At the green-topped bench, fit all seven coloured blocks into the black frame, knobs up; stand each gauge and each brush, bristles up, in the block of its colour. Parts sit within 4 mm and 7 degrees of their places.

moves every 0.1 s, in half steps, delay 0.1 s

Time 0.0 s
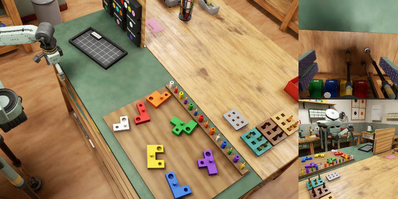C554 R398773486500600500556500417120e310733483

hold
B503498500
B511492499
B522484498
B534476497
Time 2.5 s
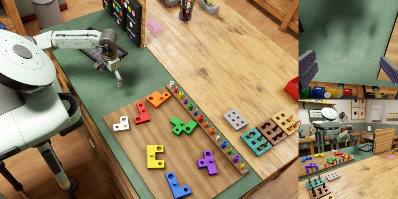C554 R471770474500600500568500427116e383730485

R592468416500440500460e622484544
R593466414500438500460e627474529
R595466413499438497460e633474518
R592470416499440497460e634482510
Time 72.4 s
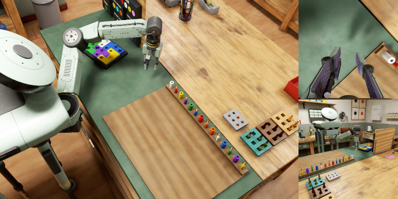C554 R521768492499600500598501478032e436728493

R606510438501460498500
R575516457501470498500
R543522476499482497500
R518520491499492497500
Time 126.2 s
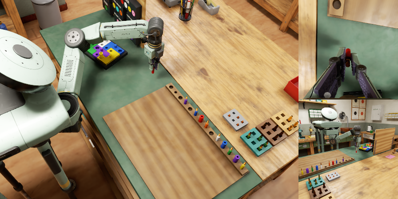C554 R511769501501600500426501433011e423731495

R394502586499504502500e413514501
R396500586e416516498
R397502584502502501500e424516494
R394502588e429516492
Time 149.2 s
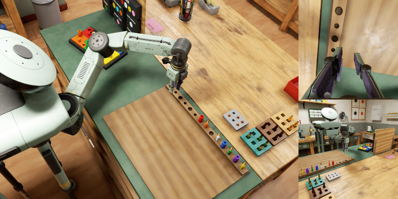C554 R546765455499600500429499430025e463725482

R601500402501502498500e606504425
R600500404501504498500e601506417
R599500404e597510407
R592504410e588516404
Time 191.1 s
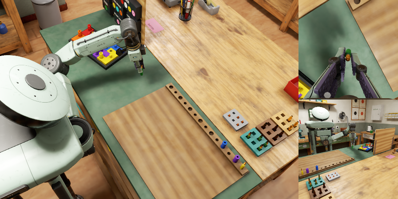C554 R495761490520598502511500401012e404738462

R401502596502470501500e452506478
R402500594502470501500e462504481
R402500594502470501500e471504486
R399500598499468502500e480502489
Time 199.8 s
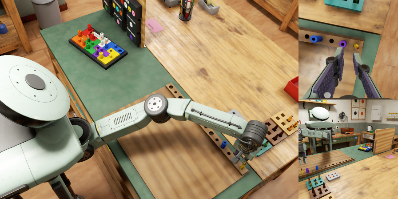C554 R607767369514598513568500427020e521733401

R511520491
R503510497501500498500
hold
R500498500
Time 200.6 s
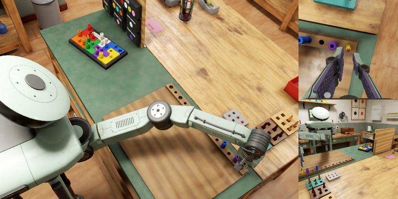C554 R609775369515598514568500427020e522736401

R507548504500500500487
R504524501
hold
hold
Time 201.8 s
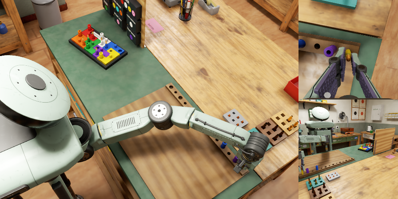C554 R610775370514598513568500427012e523736401

R474426527e477458518
R447444561e461456576
R423466589500498500500e442464622
R407486606e427474640
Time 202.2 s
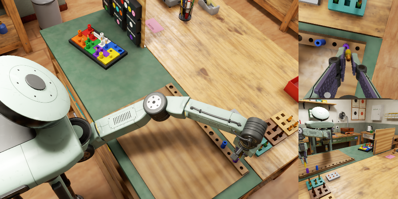C554 R598763384516598514569499427012e515728415

R404498608e420484630
R402504609499498504500e411490620
R404508608e407496606
R403508610e401500596
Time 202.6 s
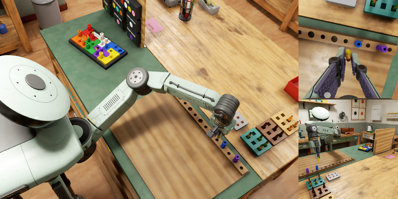C554 R580763403515598514569499428012e496725440

R403508610499498502500e396504588
R402506609e392508579
R402506609499498502500e389514569
R403506610501498503500e389518558
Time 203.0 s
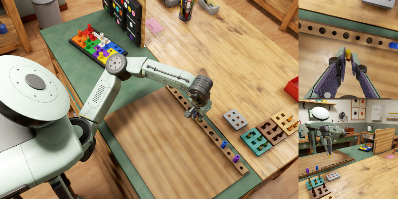C554 R558764428515598514570499429012e473727457

R404508608e389522550
R403506610499498502500e387524543
R403506610499496502500e386528534
R403508611e386530526
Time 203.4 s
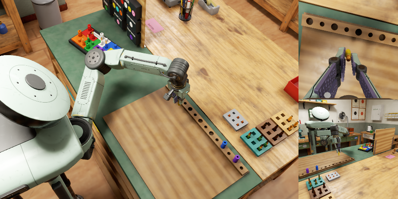C554 R538766450515598514571500430012e450732466

R404508608e391532517
R402506609e394532510
R404506608500498500500e403530502
R403506610e408530498
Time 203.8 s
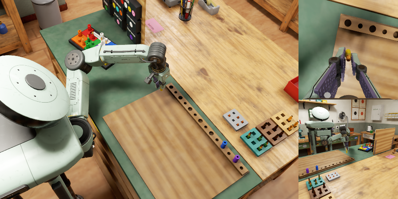C554 R521767470514598514572500430012e428739468

R403504610e407506482
R404506608499498502500e415498477
R404504608501496503500e429506479
R407506606e444518486
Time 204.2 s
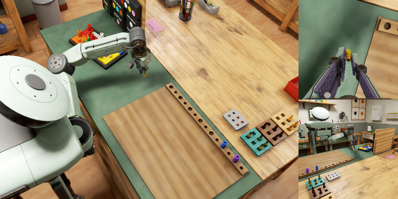C554 R501768492514598514573499431012e410741465

R407506606502498501500e451522488
R404506608e459520489
R407506604500498500500e470516490
R407508606e479512493
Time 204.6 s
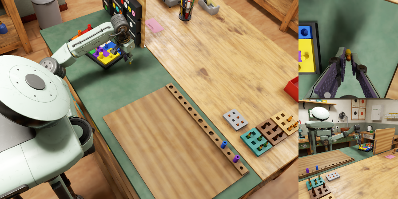C554 R479769517514598514574499432012e402745462

R407508606502498501500e487508496
R410512601e496508501
R423516589502498501500e503508503
R446524562
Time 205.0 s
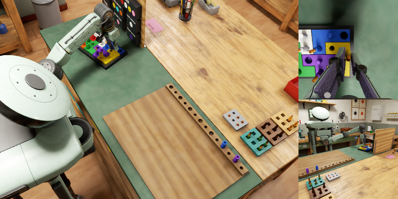C554 R462771535514598514574499433012e400747462

R471528537502498501500
R491518516
hold
hold
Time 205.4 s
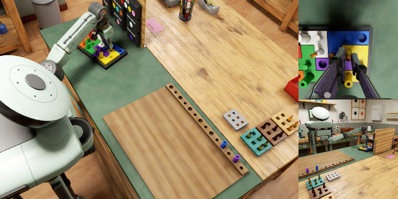C554 R458775540514598515575500433012e400749463

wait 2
R501502498
R501506498
R501514498
R500518500
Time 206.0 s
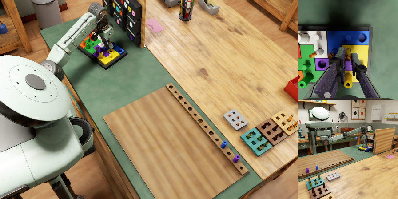C554 R458776539514598515575500433012e400750463

R500520500
R500518500
R500514500
R500508500500500500510
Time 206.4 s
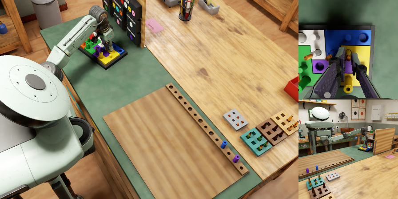C554 R458780539514598515575500433012e399752463

R500502500500500500508
hold
R500500500
R500494500
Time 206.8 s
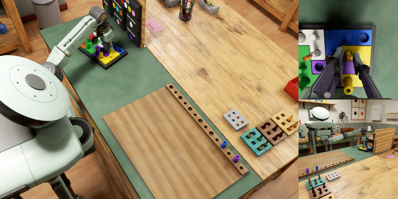C554 R458780539514598515575500433020e399752463

R500466500
R503434497e517458499
R515418486e520448496
R529418469499500502500
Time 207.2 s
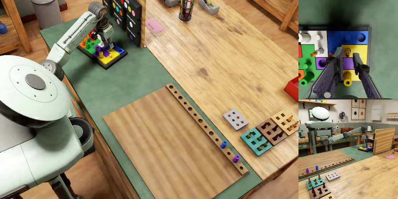C554 R459770538514598515575500433020e402746463

R557444441
R582474417497498503500e511482499
R595496402497498503500e510490501
R599504395497498503503e521490507
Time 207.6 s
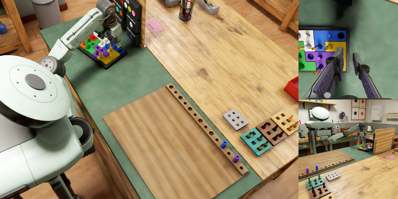C554 R474762523512598514575500434020e404741462

R600506394495498503500e527494509
R599506395495498503504e539488510
R602506394495498503500e547484511
R601506396e555482512
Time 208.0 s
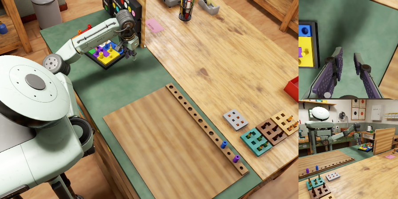C554 R494763502509599512576501435024e411738464

R603504395496500501500e565482513
R599504395495498503503e572482511
R599506395495498503500e582478508
R598506397496498501500e585480504
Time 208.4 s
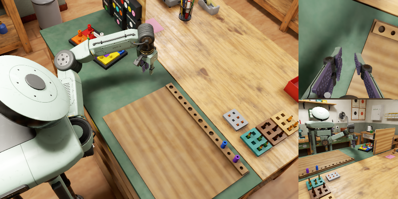C554 R515764480507599510577501436027e426734466

R601504396496500501500e592482501
R599504395496500501504e599480494
R599504395495498503500e603482487
R598504397e607484480
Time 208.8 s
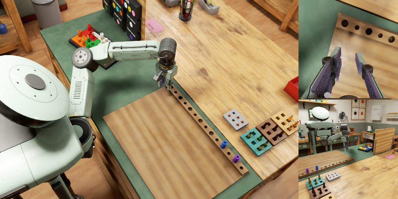C554 R539765455504600507578501437031e447729465

R601504396496498501500e612486473
R598504399496498501500e610488466
R598504397496498501500e613492457
R602506394497498501500e616498447
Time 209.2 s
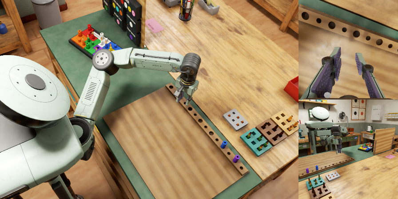C554 R559766434503600504579500438031e470727458

R602506394497500501500e615502438
R598504399496500501500e608504432
R598504399496498501500e606508421
R600504398e603512409
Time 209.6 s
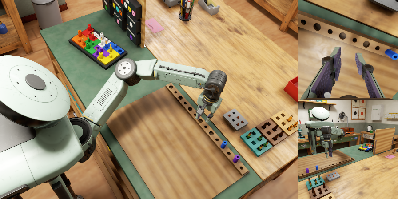C554 R580767412500600501579501439031e494728443

R595510402498498499500e597516403
R582514417498498499500e578520410
R558524443e554522438
R533530469498500499500e529518469
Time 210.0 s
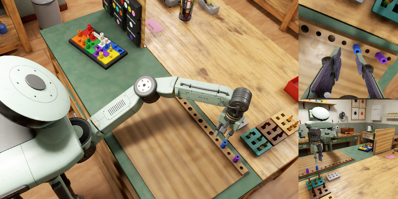C554 R594769397499600500580501440031e511731425

R513522492
hold
hold
hold
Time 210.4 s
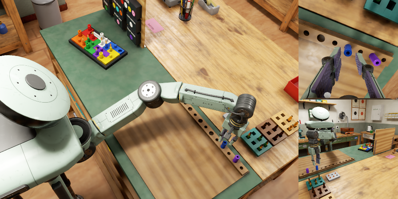C554 R596772396500600500580500440031e513733424

hold
R499518502
R500534500
R502536501
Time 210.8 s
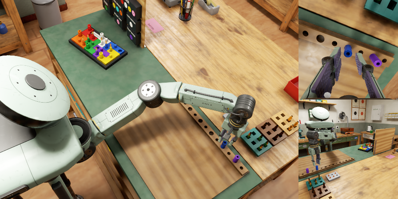C554 R596776396500600500580500440031e512734425

R500526500500500500480
R500516500
R500506500
hold
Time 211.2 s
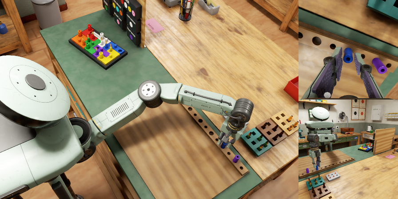C554 R596779396500600500580500440018e513736426

hold
hold
R500498500500500500492
hold
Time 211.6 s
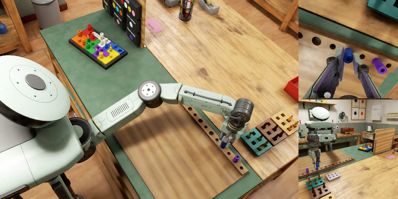C554 R596779396500600500580500440018e512736426

R500494500
R500472500
R497448503
R478444522e480468510
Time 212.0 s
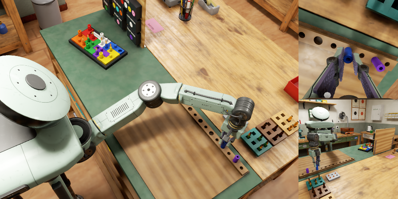C554 R595772397500600500580500440018e513734425

R456456551e456470545
R433474583500502500500e432478579
R417488601e415486594
R407496611e404490595
